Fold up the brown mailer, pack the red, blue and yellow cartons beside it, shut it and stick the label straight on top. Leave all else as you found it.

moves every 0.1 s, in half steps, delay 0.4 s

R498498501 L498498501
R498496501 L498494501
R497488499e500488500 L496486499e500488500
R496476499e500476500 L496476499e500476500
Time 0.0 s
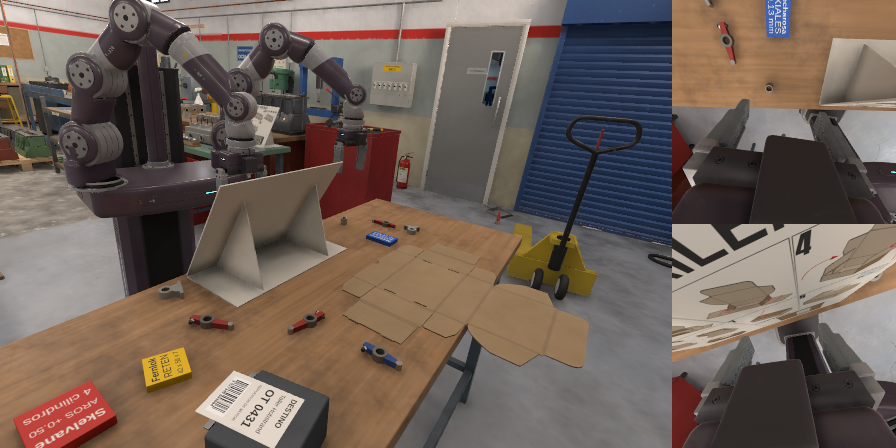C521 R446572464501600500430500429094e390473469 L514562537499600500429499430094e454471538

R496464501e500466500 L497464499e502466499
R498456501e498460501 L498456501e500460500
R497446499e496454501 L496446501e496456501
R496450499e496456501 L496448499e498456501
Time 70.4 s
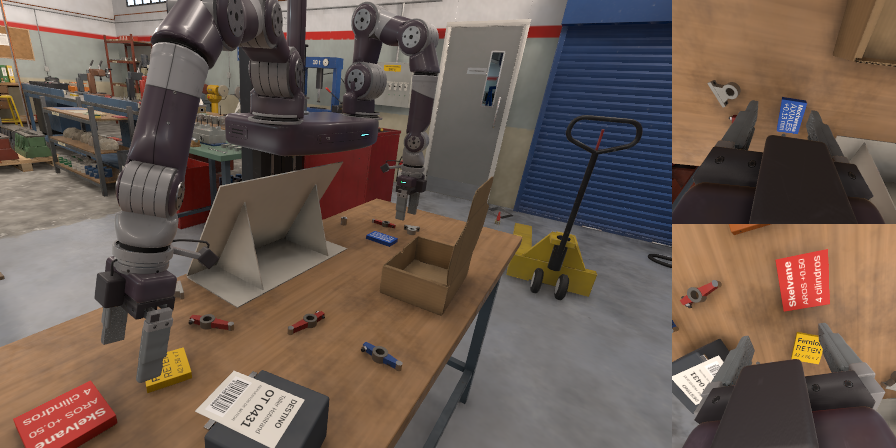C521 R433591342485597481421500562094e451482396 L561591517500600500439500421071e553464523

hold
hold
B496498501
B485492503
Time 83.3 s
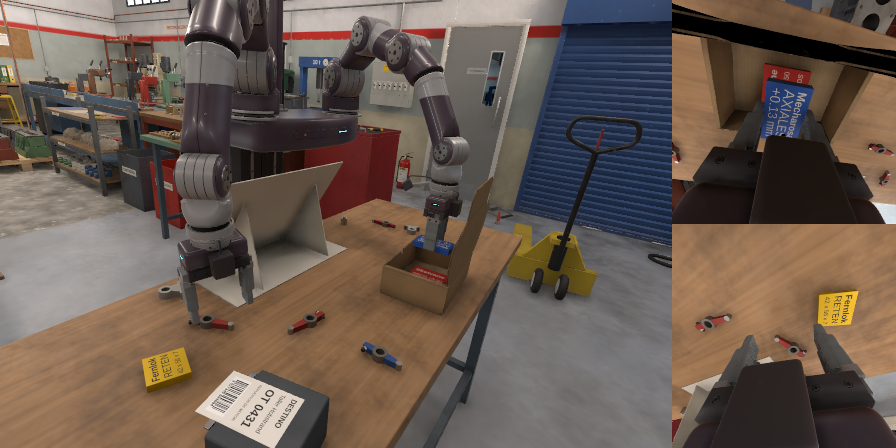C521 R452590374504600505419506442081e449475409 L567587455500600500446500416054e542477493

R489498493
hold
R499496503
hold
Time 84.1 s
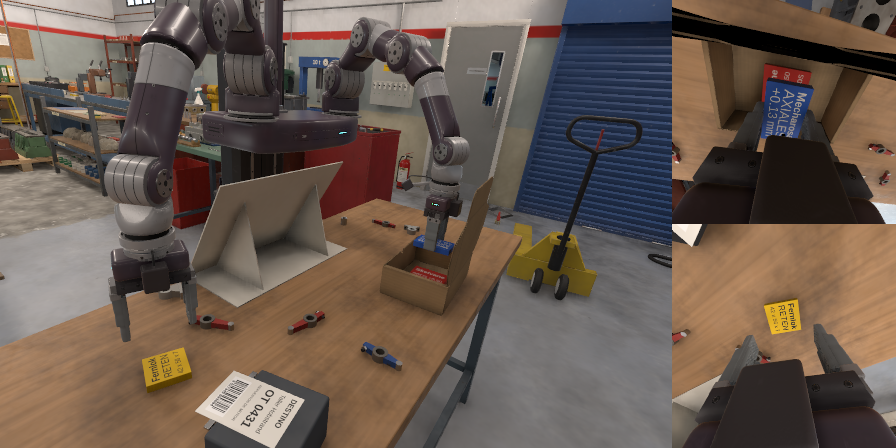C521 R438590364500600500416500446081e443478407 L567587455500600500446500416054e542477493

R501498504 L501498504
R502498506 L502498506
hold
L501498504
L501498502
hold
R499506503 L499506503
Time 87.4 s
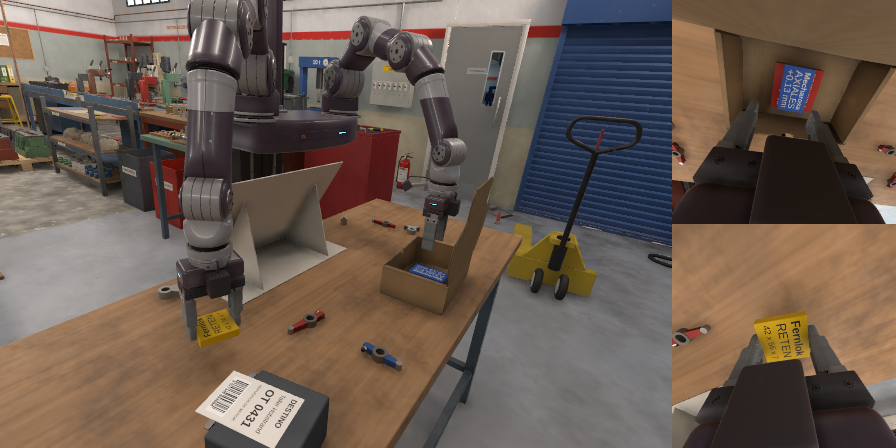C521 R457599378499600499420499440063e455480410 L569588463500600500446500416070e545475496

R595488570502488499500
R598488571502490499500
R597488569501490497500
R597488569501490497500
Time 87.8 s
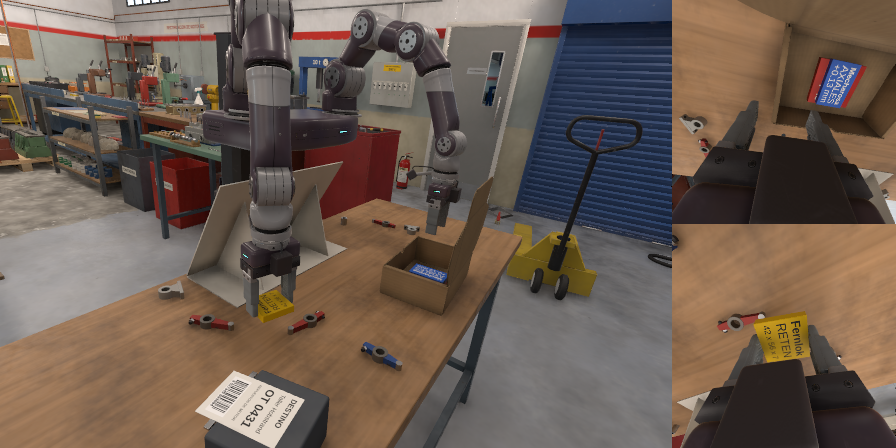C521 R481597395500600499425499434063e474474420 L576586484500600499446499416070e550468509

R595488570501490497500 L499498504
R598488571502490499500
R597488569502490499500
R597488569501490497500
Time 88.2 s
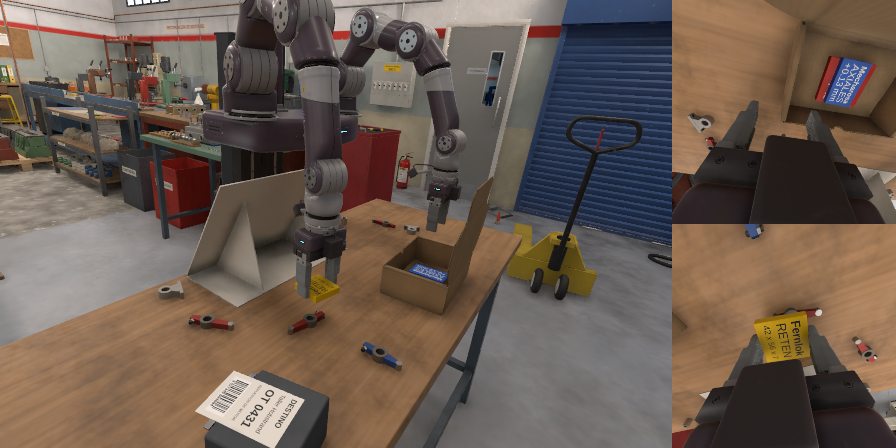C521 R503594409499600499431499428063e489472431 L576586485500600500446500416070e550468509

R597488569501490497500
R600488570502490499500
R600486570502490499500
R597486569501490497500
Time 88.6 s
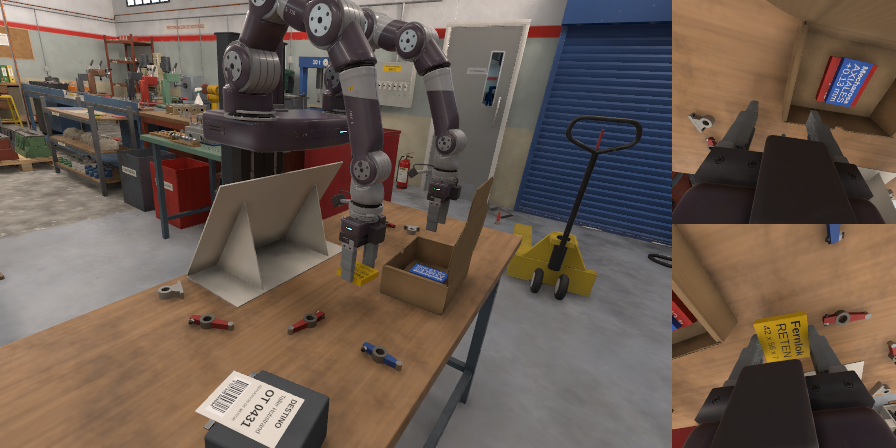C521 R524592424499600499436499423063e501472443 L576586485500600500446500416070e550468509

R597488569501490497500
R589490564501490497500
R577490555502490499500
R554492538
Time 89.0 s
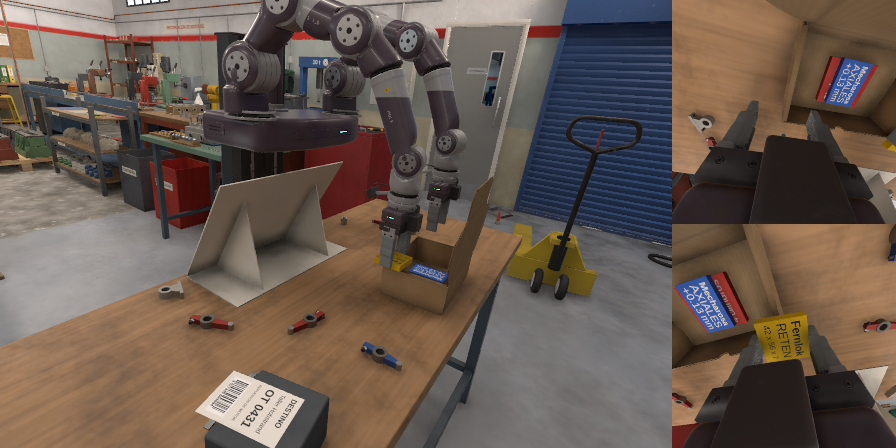C521 R543590437499600499441499419063e509474451 L576586485500600500446500416070e550468509

R530494523501498497500
R510496509501498497500
hold
hold
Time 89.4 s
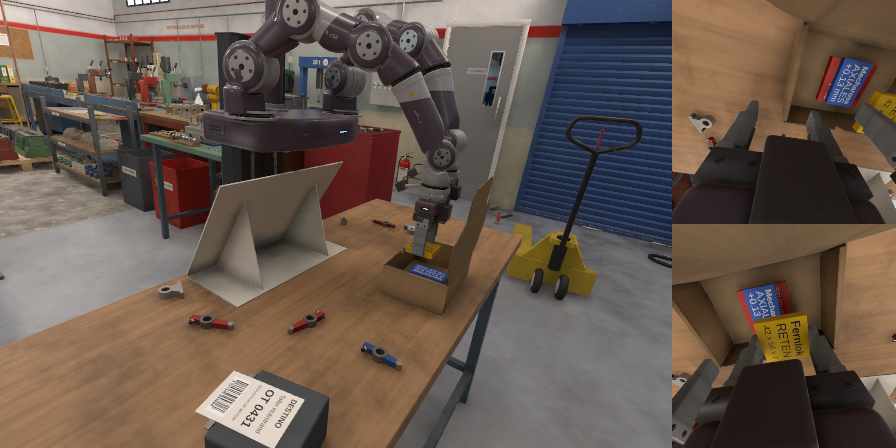C521 R565588451499600499448499415063e518480461 L576586485500600500446500416070e550468509

hold
hold
hold
L497498499
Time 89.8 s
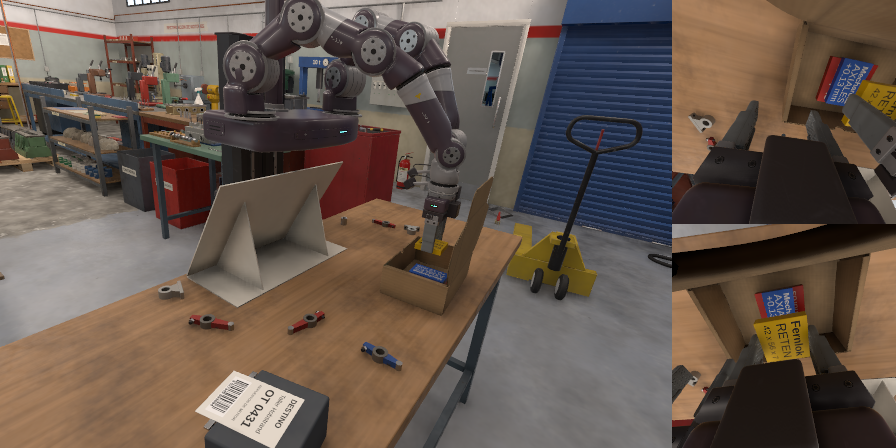C521 R567587453500600500449500414063e519480462 L576586485500600500446500416070e550468509

R496500499 L497498497
hold
R497498499
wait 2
R498526501
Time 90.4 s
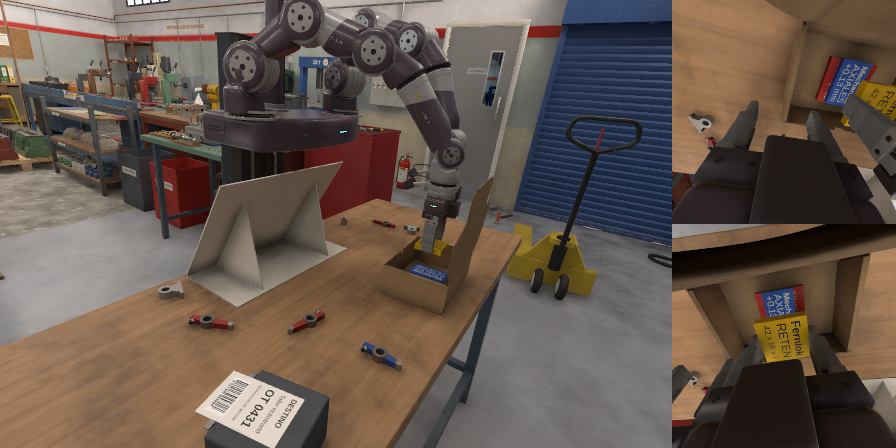C521 R567587453500600500449500414063e519480462 L576586485500600500446500416070e550468509

R498556501
R497566499 L498498501
R497560499
R498544501e498548501 Le504502499
R498524501499500498516
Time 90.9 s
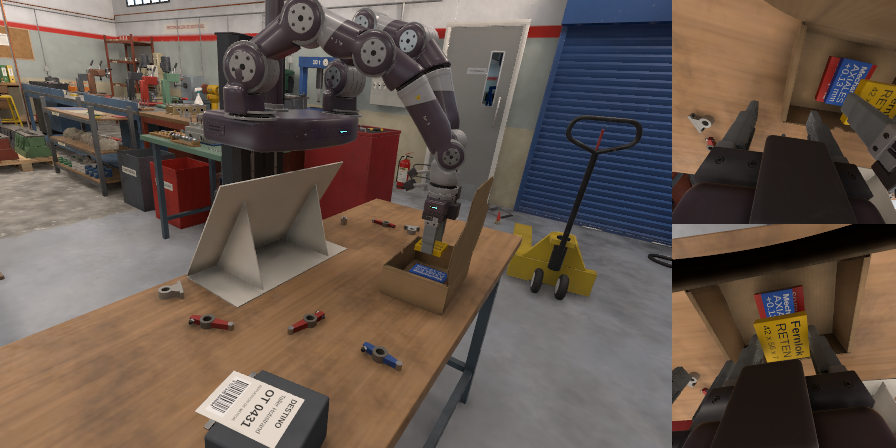C521 R567590453500600500449500414063e519482462 L576586485500600500446500416070e549468509

R498510501
hold
hold
hold
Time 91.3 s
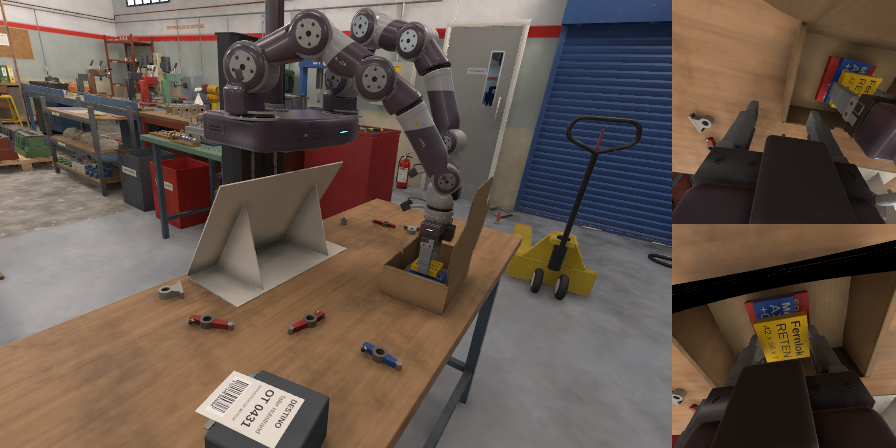C521 R567603453500600500449500414063e520495461 L576586485500600500446500416070e550468509

hold
R498470501 L512474510496526501495
R496440501 L528448520492550503490
R499428503 L534438524491558503500
R496430499500496500493 L532440525491558503495
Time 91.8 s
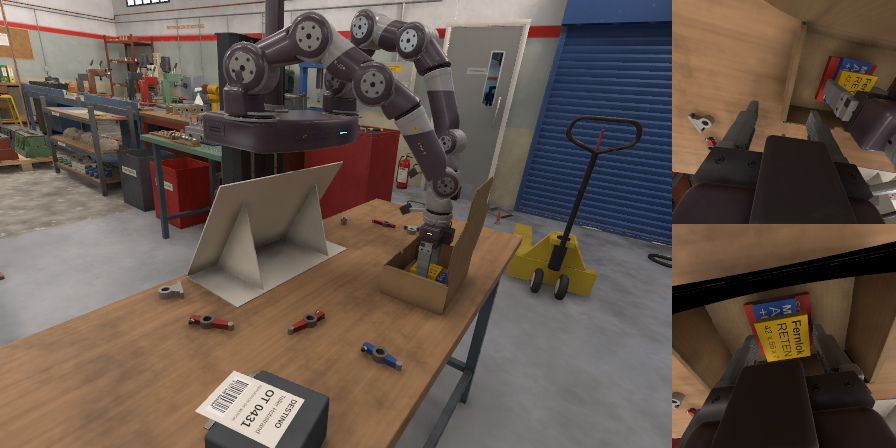C521 R567604453500600500449500414079e520496461 L576586485500600500446500416070e550468509

R484428480503476497500 L533442522490560502500
R471428460507454495494 L532444518490558502494
R465424451509442495500 L530448513489558500500
R463424450508440493493 L532452506489558498495
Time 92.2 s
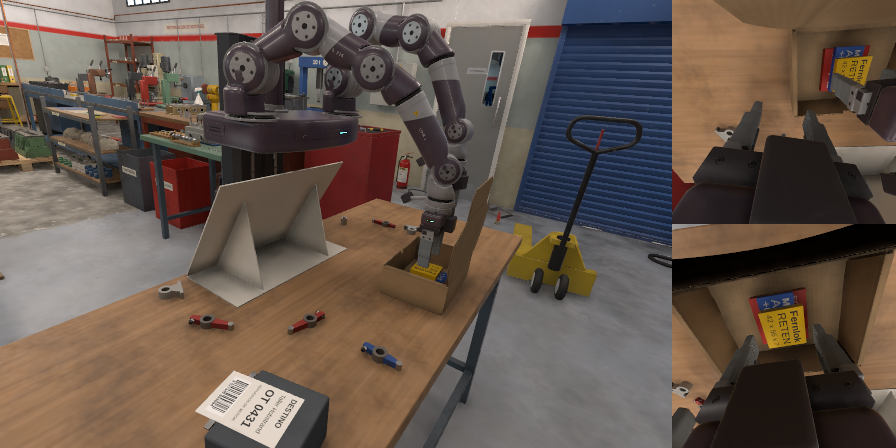C521 R567595453500600500449500414079e519487462 L581577488497600495424495435060e551462514

R463424452507440491500 L534458494488558496500
R463426452505440492494 L534464483486558497495
R467430450505440492500 L537474467486558497500
R473436450505440490493 L538484452485558495495
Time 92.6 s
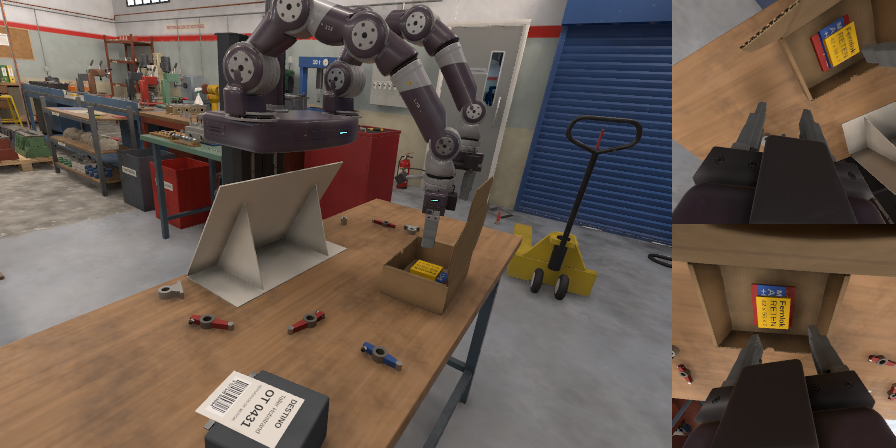C521 R561577445504600505481506402059e510468455 L589564492492599488402490481044e553455523

R483446447504442488500 L537490442485556493500
R497458444503442486494e489494481 L533492444485552493500e533524473
R516476437503442486500 L519496465490532495500e526510482
R531492432503444484493 L507498489495510498500
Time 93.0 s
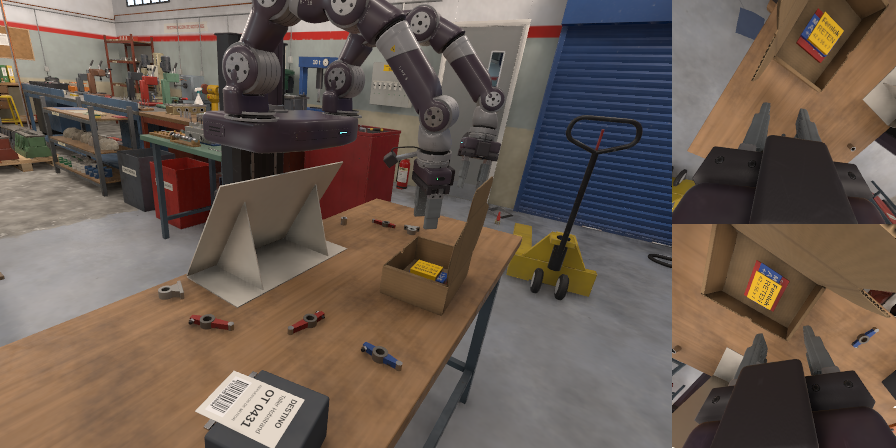C521 R554562434508599512526509404046e501458448 L598557487488598482404493525034e558458522

R538504435503448484500
R538506442501454485500
R528506460500468487500
R516504479499484492500
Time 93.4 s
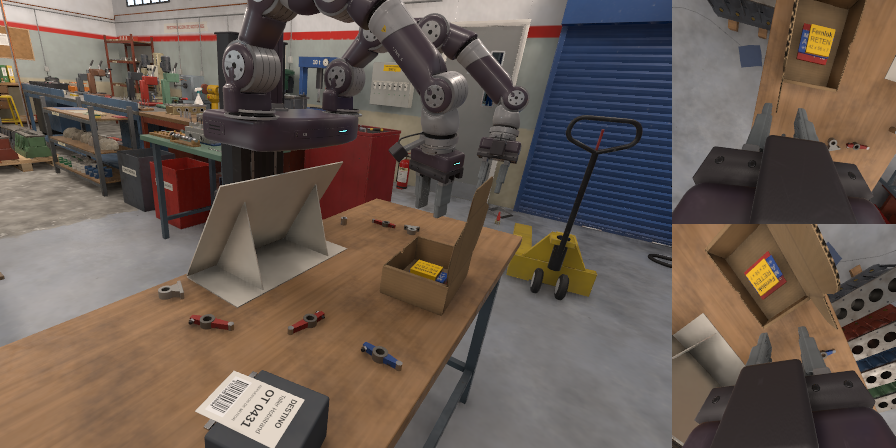C521 R554555423511598518561507421040e500458443 L604556478485596478415499553034e563461518

R505500492
Re512492493
hold
hold
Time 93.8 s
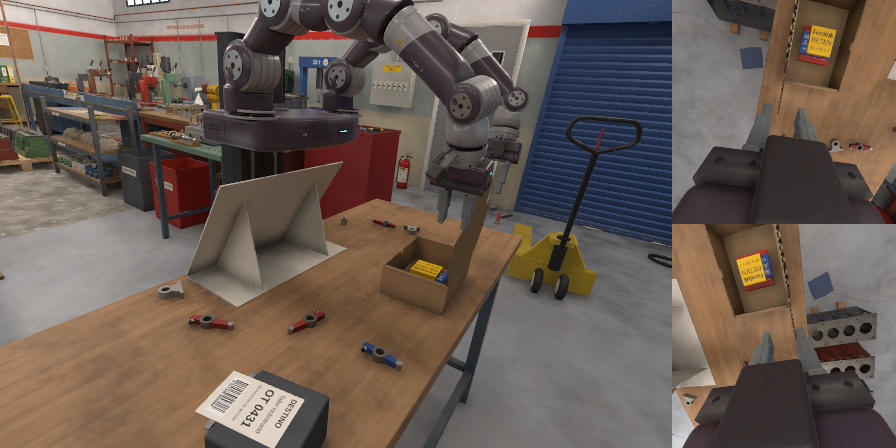C521 R562556410514596524585501448033e506466432 L604556477485596477416500553034e562461518

hold
R502526499 L500528500
R505552496498502501500 L502554499
R505562496 L501562497
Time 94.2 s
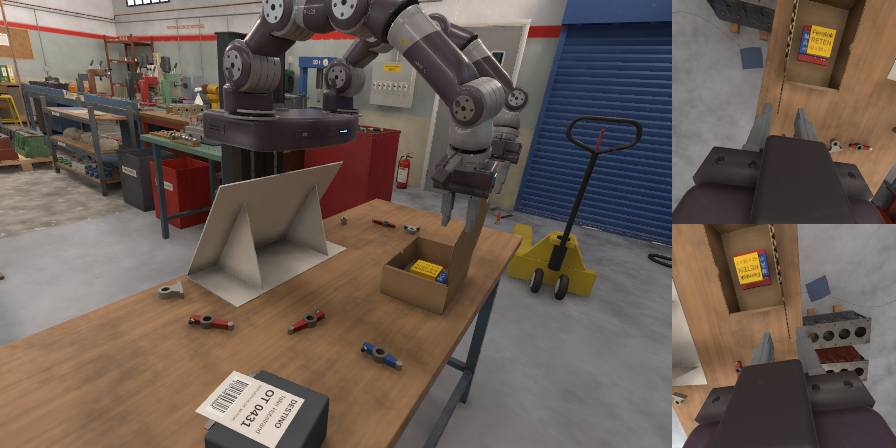C521 R563556409515596524586500448033e507465431 L604556478485596477415500553034e562461518

R500556500500502500492 L497558499499500498492
R497536503 L496538501
R495514504499500498474 L494514502499500498482
R493502505 L492500503
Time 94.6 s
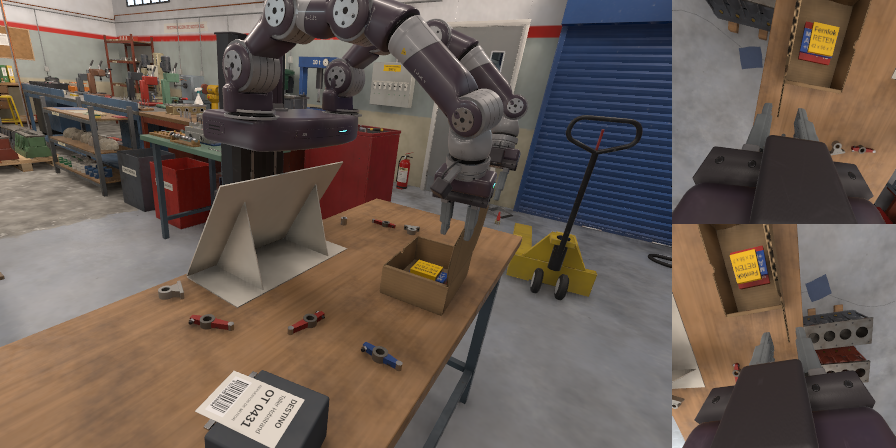C521 R564564408514596523585500448033e509472430 L604564477485596477415499553034e565468517

R491500505500508500500 L489498506500494500500
R484500514497544503500 L479498507502458499500
R473500527496582506500 L466498512506418498500
R469500537496598506500 L455498510506402500500
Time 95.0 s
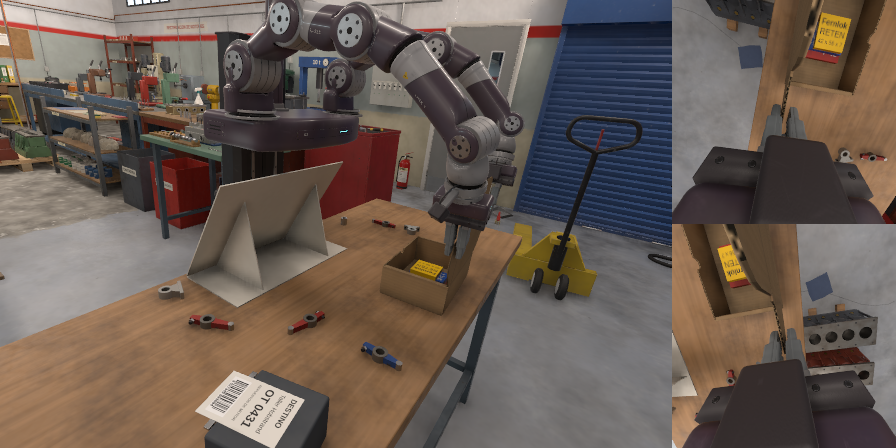C521 R564571409514596523585500447006e509476429 L604571477485596477416500554005e566471516

R475500543496604508500 L452500502506396500500
R486500543498602507500 L459500492507398502500
R495500540498598507500 L462500484506402504500
R503500539501592508500 L467500478504408505500
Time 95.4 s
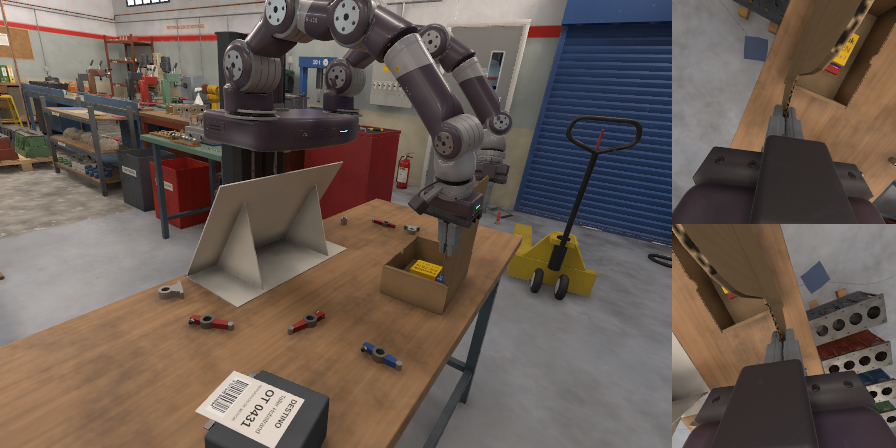C521 R560571412521597514556500417007e506466435 L599571479496597476401500515006e559463517

R510502539503592508500 L469502473504410505500
R515502537502570506511 L472502470503432503512
R522502537501534502500 L474502465503466501500
R526500535500508500512 L477500459501492502513
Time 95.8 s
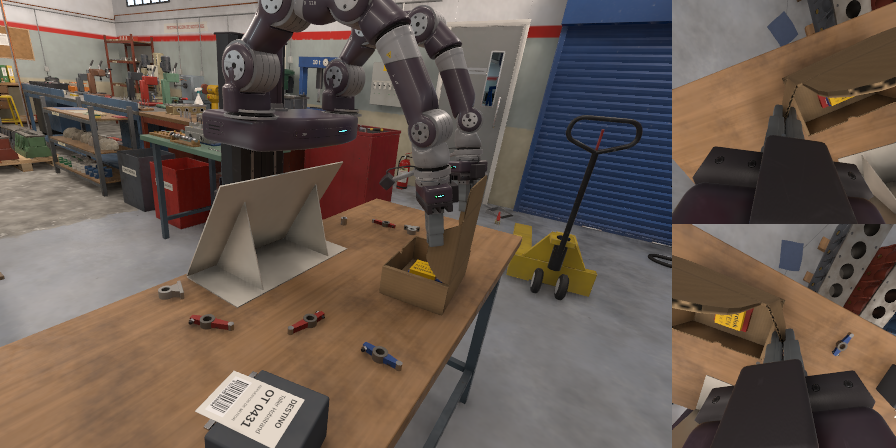C521 R558570420521598498493499400006e508460442 L591571478510598482413500451006e554457512

R524500538 L475500460
R514478521 L488480479
R493440486 L509442514
R471420455503498501500 L527420546
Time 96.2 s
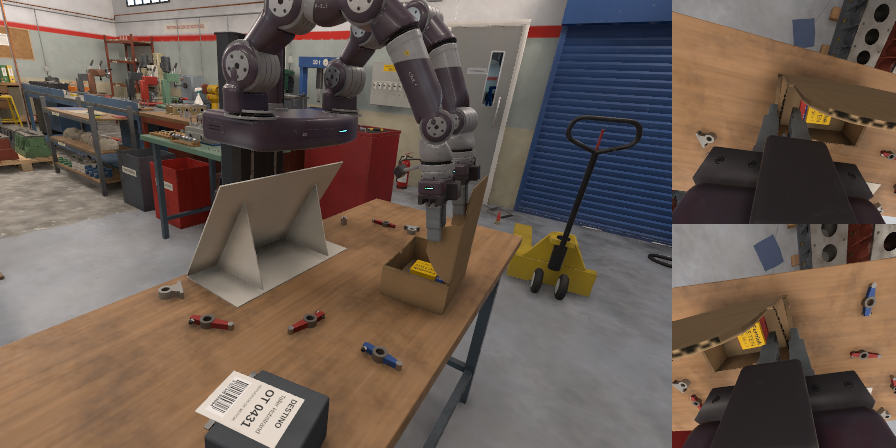C521 R562571429515598490447500415030e513460450 L585571471515598491447501415030e548457504

R459424438504498505500 L538424563501502504500
R474434458504500505488 L543452559499494509510
R513436502 L545486537487482511500
R539438537501500502490 L545512518477474513514
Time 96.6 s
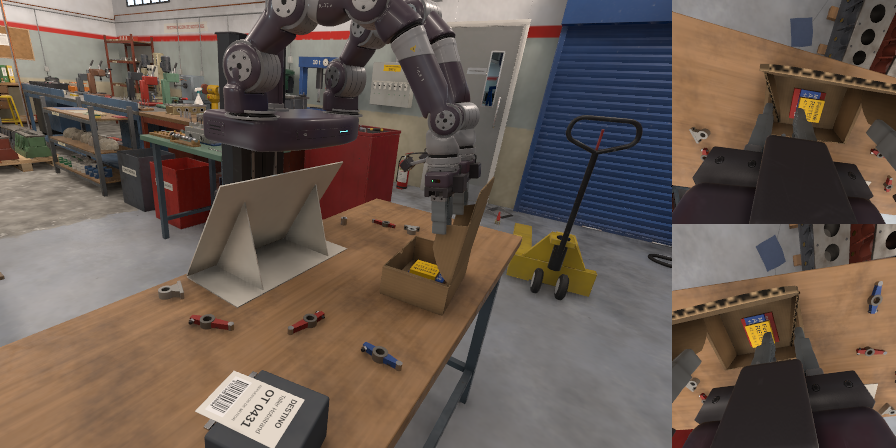C521 R563563429514598490447500415030e509453450 L586563469515598491447500415030e547450508

R547438549 L543520512472472512500
R552446549501500502494 L539520509471472513510
R559462545500500500500 L537518504471472515500
R568484535 L536520500474474516510
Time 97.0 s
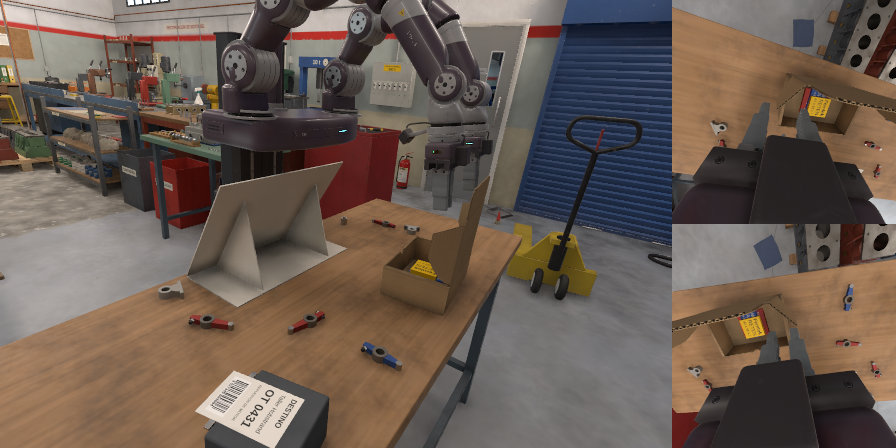C521 R560550423512599493447500415018e506447449 L593555479510599487452493412040e551447515

R579500531 L537524497474474518500
R564514524 L529518498479480514500
R529522511 L513506500489490506500
R498518505
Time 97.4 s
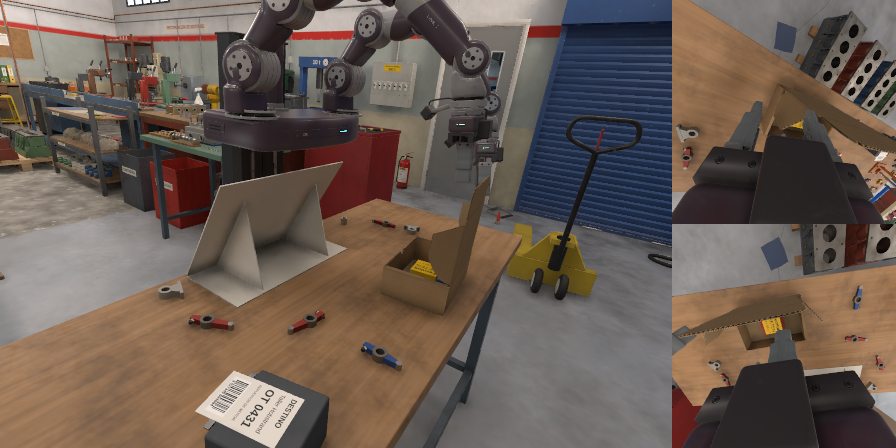C521 R574539435512599492447500415000e511448456 L603561480503594466477468408070e561456522

R477516508
R471516513
R471518515
R466520517
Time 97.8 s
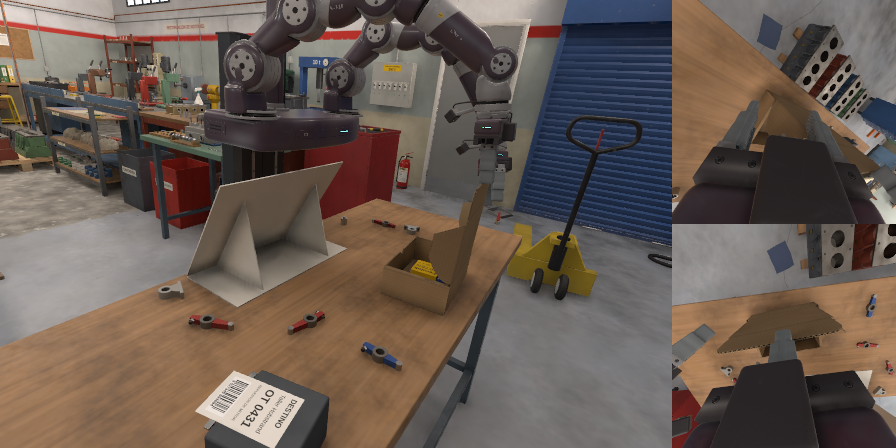C521 R586541438512599492447499415000e517455458 L609564480500590456490456411070e565461524

R454522525
R450526527
R461530521
R473538514
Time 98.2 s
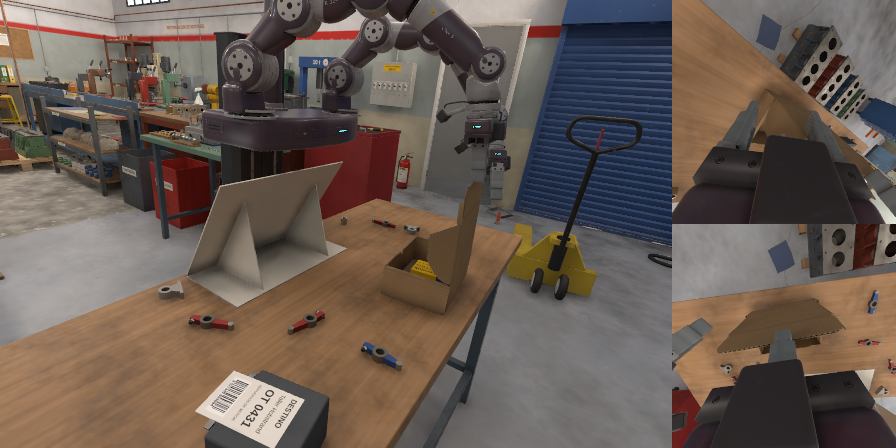C521 R581541441513599492447500415000e513450459 L608564480501590456490456411070e565461524

R477552513
R482566509
R489570504
R496574499 L498498501
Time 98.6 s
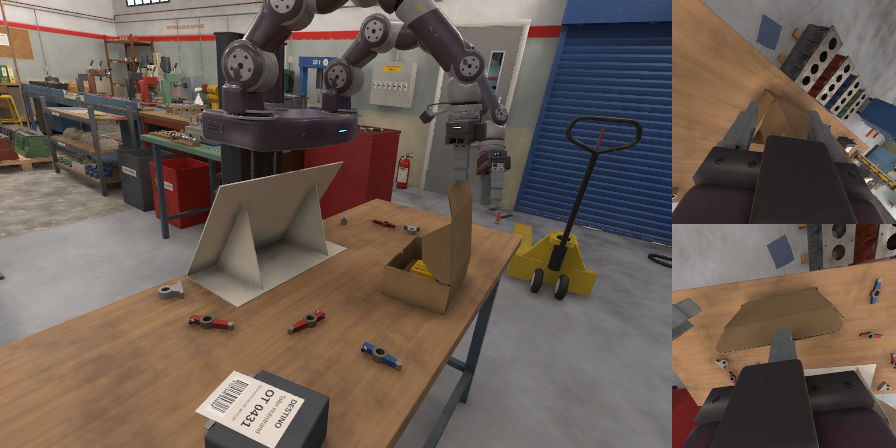C521 R573543446513599492447500415000e510447461 L608564480501590456490456411070e565461524

R502578495
R486558503
R444518522
R419488510498500501513
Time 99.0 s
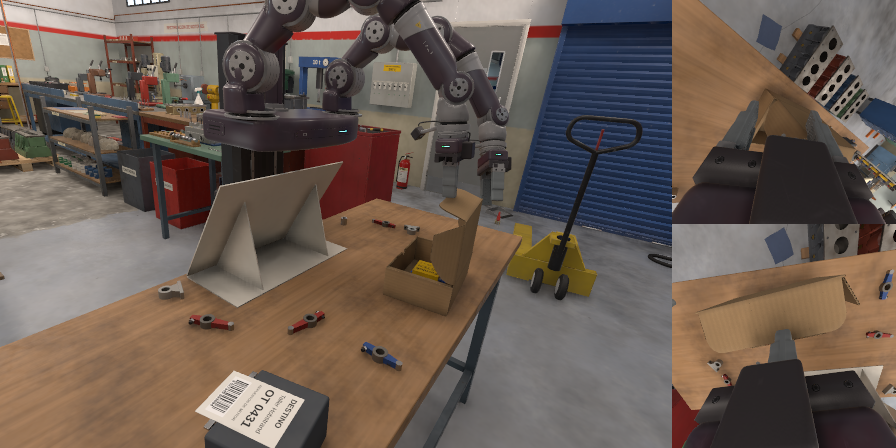C521 R570557448512599493447500415000e514454461 L609564480500590456491456411070e565461524

R422478466
R434476428500500500524
R442476410 L499498496500500500500
R448478410501500502513
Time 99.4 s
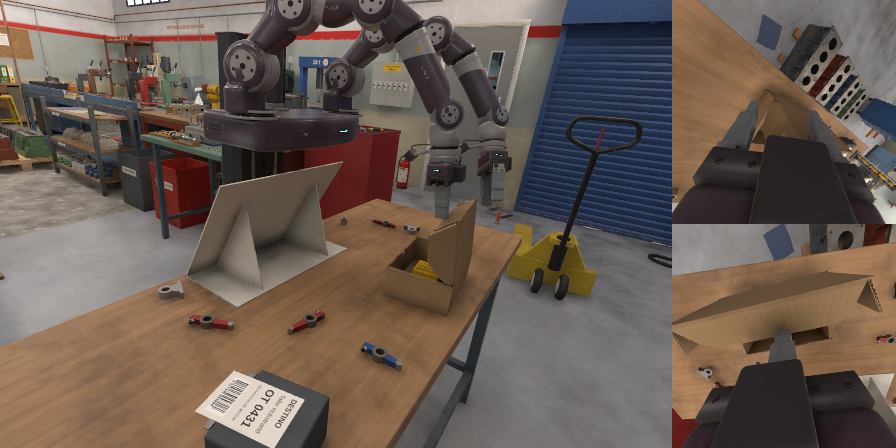C521 R564565450512599493447500415000e512453462 L609564480500590456491456411070e565461524

R453478417
R460480436
R473486461
R484492480
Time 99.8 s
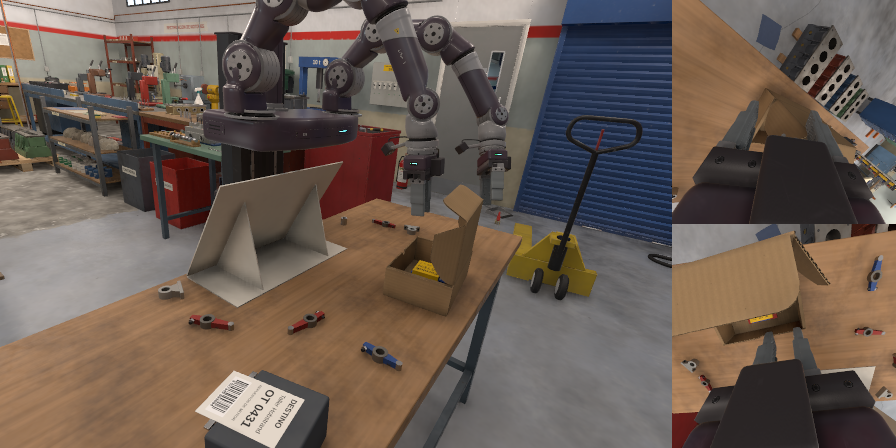C521 R552561438513599492448500415027e506448455 L608564480500590456490456411070e565461524

hold
hold
hold
hold
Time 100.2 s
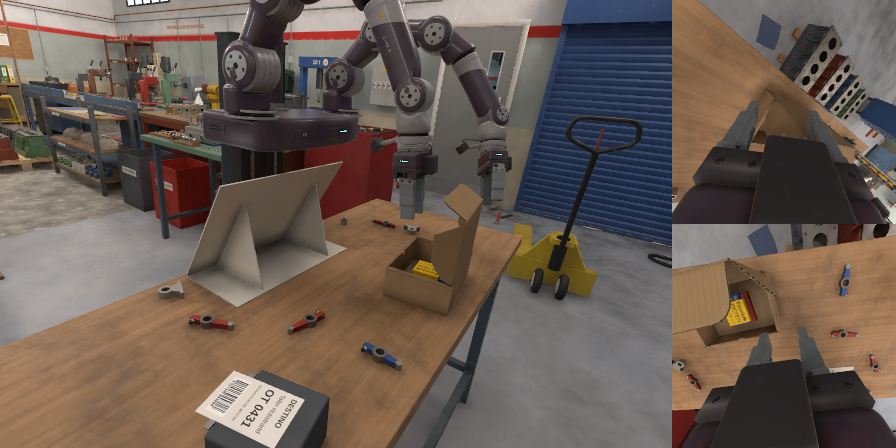C521 R544558424512599493447500415040e500445447 L609564480500590456490456411070e565461524

L496498501
hold
hold
hold
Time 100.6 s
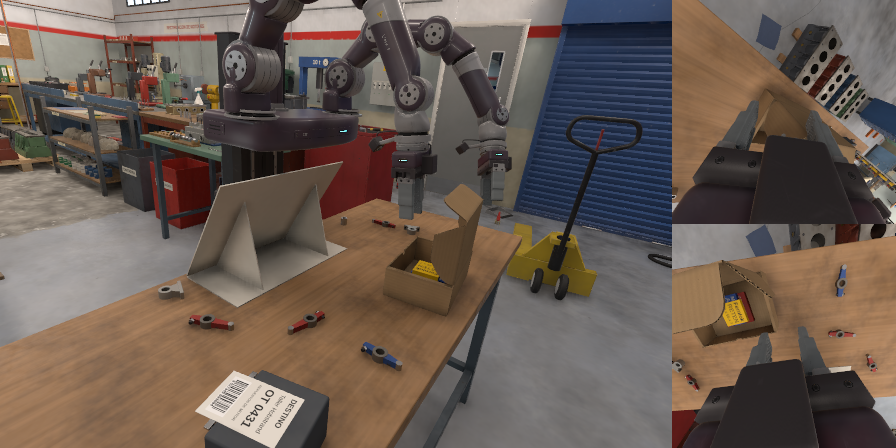C521 R544557423512599492447500415040e500445447 L609564480500590456491456411070e565461524

R528504473513516489510 L498498507500494500500
R557508445528530477520 L497498514500490500500
R570514434533534473500 L497500510500492500500
R571516438534534475510
R573522444536532476500
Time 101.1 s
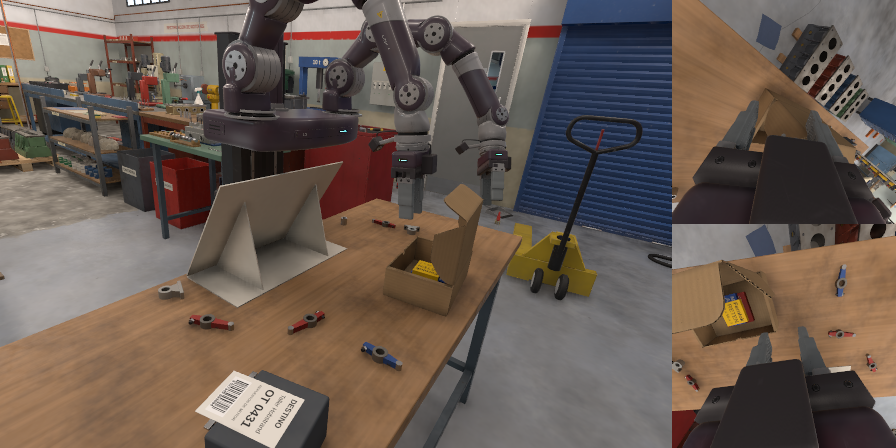C521 R544557422512599493446501416040e500446445 L608564480501590456491456411070e565461524

R572524459535530479500 L494498496
R556514508522520486500 L474498469
R536504557 L452498445
R516500575 L442498451
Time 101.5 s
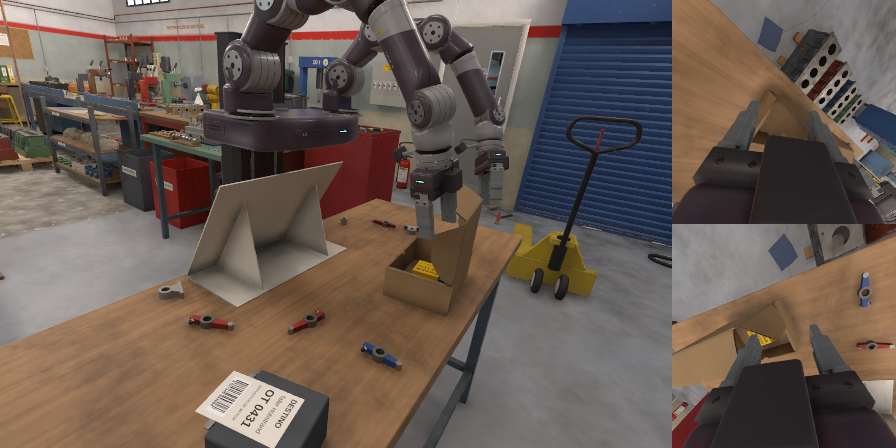C521 R560561409530595512429531436070e503460431 L608564481503590456495456410070e564460525

R500502570 L441502466
R490506565501500504500 L440508475502500506500
R485514565505500509500 L439514477503502509500
R484520555508498510500 L443520484506502511500
